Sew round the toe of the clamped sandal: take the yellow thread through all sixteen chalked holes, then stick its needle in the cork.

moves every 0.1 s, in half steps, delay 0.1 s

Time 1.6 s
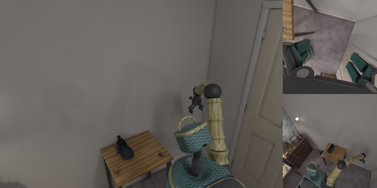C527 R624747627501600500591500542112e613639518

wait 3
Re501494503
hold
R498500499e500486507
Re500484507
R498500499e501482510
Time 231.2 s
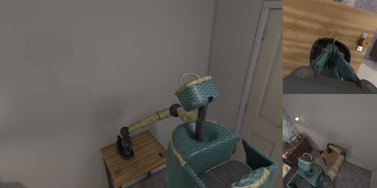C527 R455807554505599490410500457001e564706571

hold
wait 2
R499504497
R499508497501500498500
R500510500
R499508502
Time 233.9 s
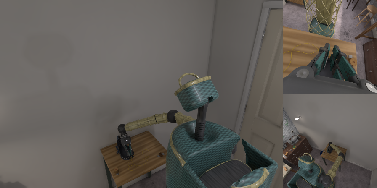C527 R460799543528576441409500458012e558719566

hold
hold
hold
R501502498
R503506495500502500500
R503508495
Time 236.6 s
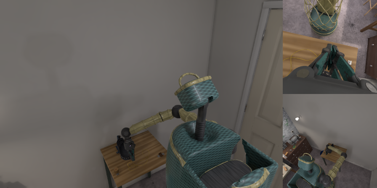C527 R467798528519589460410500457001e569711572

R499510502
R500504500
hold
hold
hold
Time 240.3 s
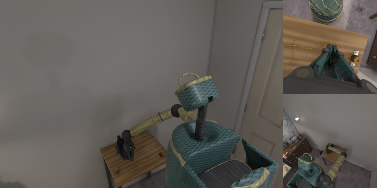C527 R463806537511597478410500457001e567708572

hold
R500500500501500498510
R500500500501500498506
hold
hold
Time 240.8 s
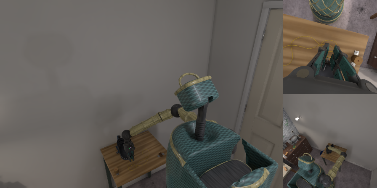C527 R463806537511597478410501457012e567708572

hold
R501492498
R501480498
R501474498
R502474497
R500480496
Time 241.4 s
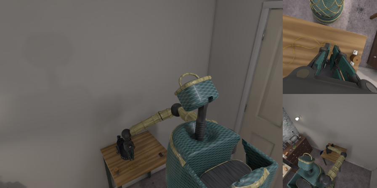C527 R463802537511597479410501457012e568705573

hold
R500496500
hold
hold
R499500502
R496500507503500502500
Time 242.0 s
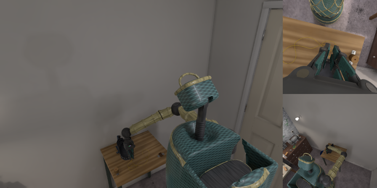C527 R463800537511597478410501457012e568704573

R492498514510500506500
R485498528520500510500e499488502
R481498542525500513500e501480503
R478500548531500514500
R479502550533498515500
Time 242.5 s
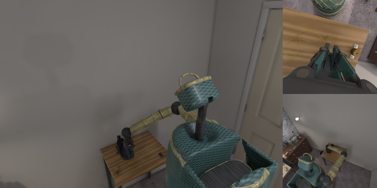C527 R459800545502600497410501457012e567699573

R479512543529498513500
R485524533523498512500
R492532516515500507500
R498534503
R500526496502500501500
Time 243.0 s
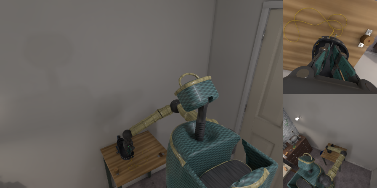C527 R456806553494599514410501457012e565698572

R502514497
hold
R500502500
R500500500500500500488
hold
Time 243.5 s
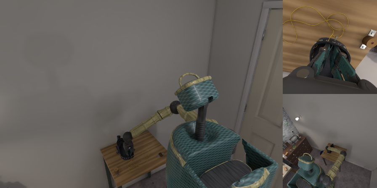C527 R456808552494599514410501456011e565700572

hold
R500500500
hold
hold
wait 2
R499498502503500502500
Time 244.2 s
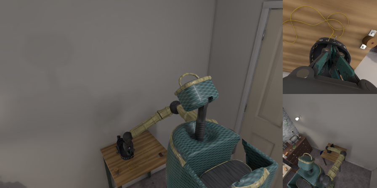C527 R456808552494599514410501456001e565700572

R498498503509500505500
R496496507516500508500
R494494510520500510500
R491496515518500509500
R489498522511500505500
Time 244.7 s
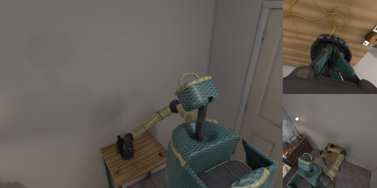C527 R455807555487596527410500456001e564697572

R488498528502502501500
R486494531495502497500
R487482529484502492500
R489472522474500489500
R499480502469500486500
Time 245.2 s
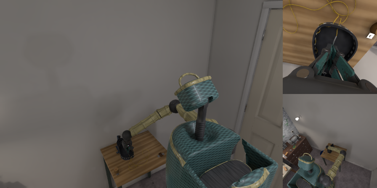C527 R451803562493599515409500457001e563697572

R507494481467500485500
R512508465467500485500
R514514462469500486500
R511518470478500489500
R505518484487500494500
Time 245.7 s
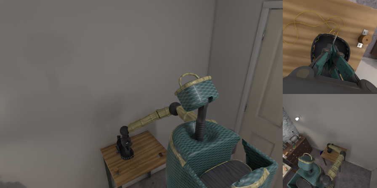C527 R454806554505599490410501457001e563704571

R502514492492500498500
R501510498497500498500
hold
R499502497500500500510
R498500499500500500506
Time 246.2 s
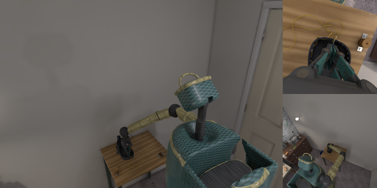C527 R454808554507599487410500457005e562706570

R500500500
hold
R500498500
R501490498497500498500
R502482497492500498500
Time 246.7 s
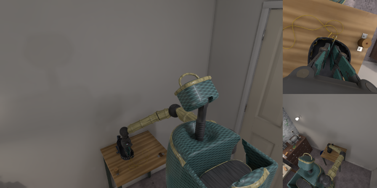C527 R454807554507599486410501457012e562706570

R501470494484500492500
R505462489477500488500
R509468482471500487500
R510478476469500486500
R512486472467500485500
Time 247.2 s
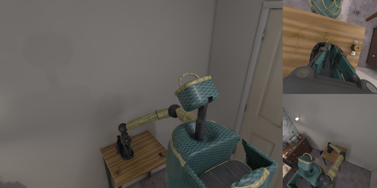C527 R456800550516592465409500457012e561709569

R512490472467500485500
R514496473467500485500
R513498475472500485500
R510502480478500489500
R506504487487500494500
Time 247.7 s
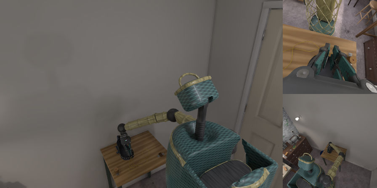C527 R459798543527577442409500458012e558717566

R503502495493500496500
R501502498
hold
hold
hold
R502502497
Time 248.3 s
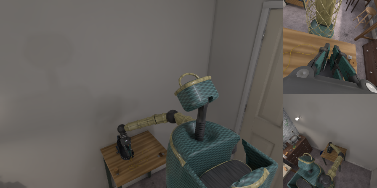C527 R460799543528575440409501458012e557718565

R501506494500502500500
R501510494
R503510495502502501500e511510502
R502506497502502501500
hold
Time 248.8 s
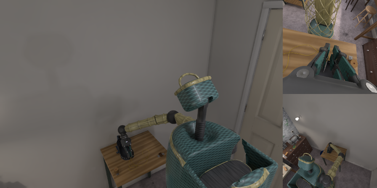C527 R460801541527576440409501459012e559720566

hold
R498500499500500500488
hold
hold
hold
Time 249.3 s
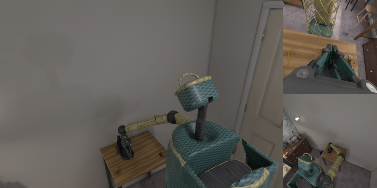C527 R460801541527576440409500459001e558720566

hold
hold
R501498498505496503500
R501496498514490508500
R503492499527478514500
R503492502535468519500
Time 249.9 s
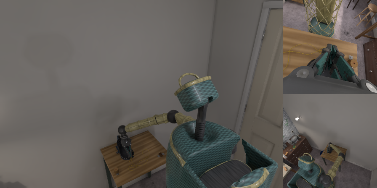C527 R460800541527581447411500455001e559715567

R504494505535458524500
R504496509529450522500
R503496514517442518500
R503498518510438511500
R502500520506436506500
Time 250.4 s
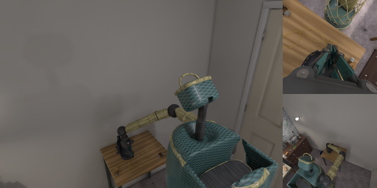C527 R462799545526595483445500417001e559704569

R499500521502436504500
R496500521501436503500
R496502521501436503500e489490495
R495500523501436503500e490492497
R494500522501436503500e492488498
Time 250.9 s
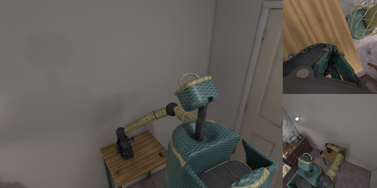C527 R461800551528596500502500400001e556701568

R492500521501436503500e494486499
R490502520501434503500
R489500522501436503500
R489500522499436502500
R488500521499434502500
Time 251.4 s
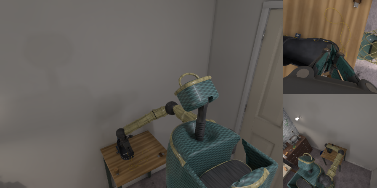C527 R458800557522596515558500419001e555697568

R486500519498434503500
R484500518498436503500
R484500518497436501500
R485502517497436501500
R484502514497436501500e516500508
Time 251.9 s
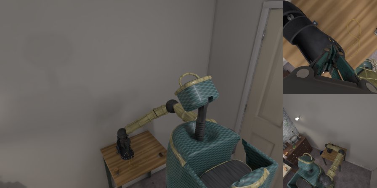C527 R454800561510597522592499461001e556694569

R483502513497436501500
R484504511499436502500
R486514503499442502500
R489522498502452501500
R495520497502468501500
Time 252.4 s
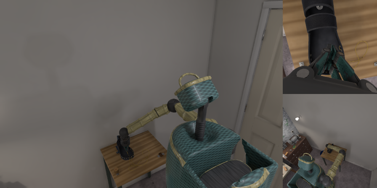C527 R450803564496597522598499520001e559694570

R498512496502484501500
R498506499500494500500
R500502500500498500500
hold
hold
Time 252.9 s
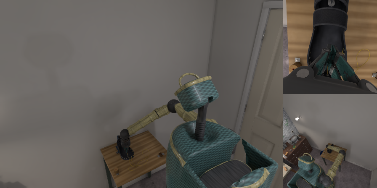C527 R450805563494597522596500528001e559695570

hold
R501500498
R502500497
R504500493
R502500492
R502502492
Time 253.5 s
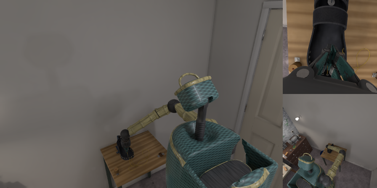C527 R450805562494597522596500528001e560695570

R502502489
R502502489
R502500489
R503500490
R503500490
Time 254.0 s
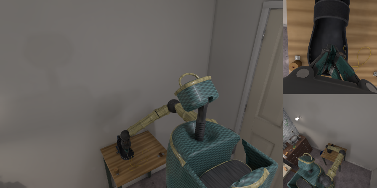C527 R451806560494597522596500528001e559695570

R502500489
R503502488
R503502488498500499500
R503502490
R503502490498500499500
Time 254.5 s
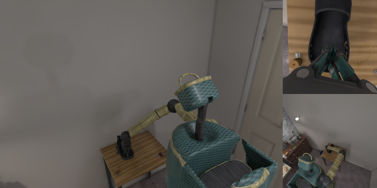C527 R452806557494597522596500528001e559695570

R502502489497500498500
R502502489
R502502489498500499500
R503502488498500499500
R503500490497500501500
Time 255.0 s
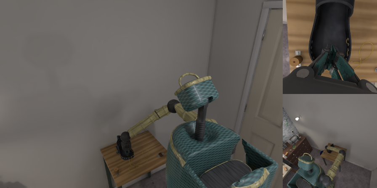C527 R452807554495598520596499528001e559695570

R503502490497500501500
R503502490e502510501
R501500491498500499500
R500500496
hold
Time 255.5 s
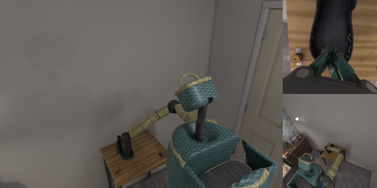C527 R453807552495598518596499528001e560696570

hold
hold
R500500500500500500510
R500498500500500500506
hold
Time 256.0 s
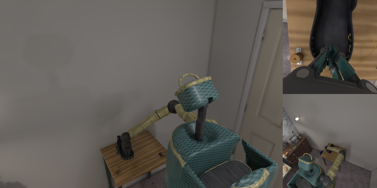C527 R453807552496598518596499528016e560696570

hold
hold
hold
hold
hold
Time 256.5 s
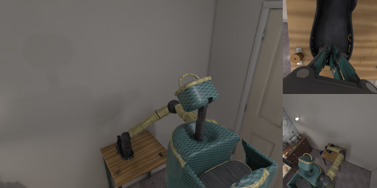C527 R453807552496598518596499528012e560696570

R500494500
R500484500
R499474502
R499472502
R499480502
R499490502
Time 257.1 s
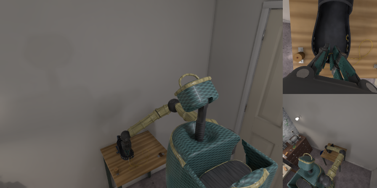C527 R453801552495598518596499528012e560693571

R500496500
R500498500
hold
hold
R503498490
R506498478
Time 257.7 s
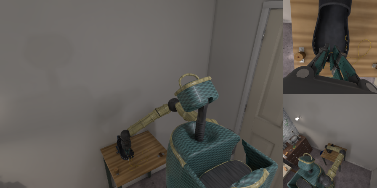C527 R453801552496598518596499528012e561692571

R510498460498502499500
R515498444496502500500
R517498433496504500500e498504499
R517504433e497506498
R512524453498502499500e491520495
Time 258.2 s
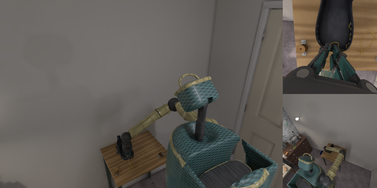C527 R457801537496599516597500525012e560692571

R505542480
R499548497498500499500
R498540503
R500526504
R499514502
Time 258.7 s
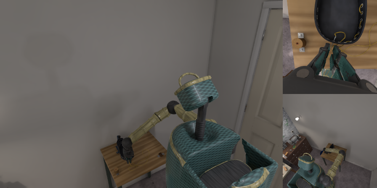C527 R457810536497599515597499525012e558699569

hold
hold
R500498500500500500488
hold
hold
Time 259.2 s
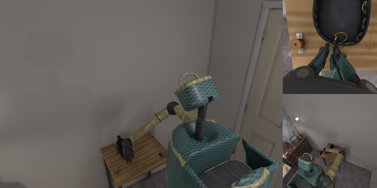C527 R457811536497599515597499525001e558699569

R500500500
hold
hold
hold
R501498498494500499500
R500496496481500496500
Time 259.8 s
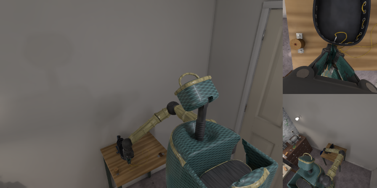C527 R458811535498599511597499525001e558699569

R502496492474500493500
R503496490472500492500
R502496489475500494500
R503498488481500496500
R503500488488500497500
